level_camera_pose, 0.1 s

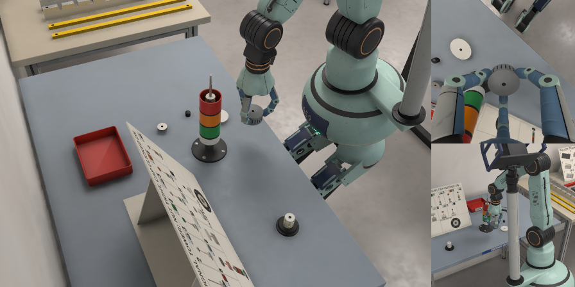R 118 818 859, 1 100 0, 54 0 -84, 48, tips 0 -32 146, 28 16 147, -28 17 146. Base. Camera 1712, 2 74 67, 100 -2 0
R530705465501600500554500416048t500500500i500500500m500500500 B500500500

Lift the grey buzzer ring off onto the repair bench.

R532717465501600500553499416034t500508497i489493497m510494497
